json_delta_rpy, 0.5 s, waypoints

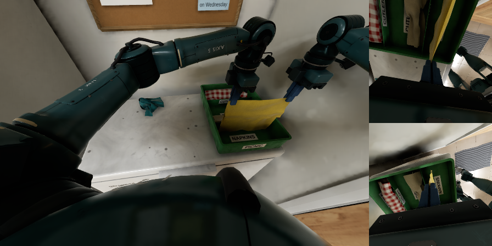R 591 -229 213, 0 -1 -100, -92 -40 0, 2. L 511 -32 210, 0 0 -100, -91 -40 0, 2. Base. Camera 103 23 512, 62 20 -75, 31 -95 0

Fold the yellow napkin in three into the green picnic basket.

{"right": {"position": {"x": 18.2, "y": 13.3, "z": -9.2}, "rotation": {"roll": 0.2, "pitch": 0.8, "yaw": 0.0}, "grip": 0.05}, "left": {"position": {"x": 10.4, "y": 9.3, "z": -9.7}, "rotation": {"roll": -0.2, "pitch": 0.6, "yaw": 0.6}, "grip": 0.05}, "base": {"forward": 0.1, "left": -0.1, "turn_left": 0.0}}
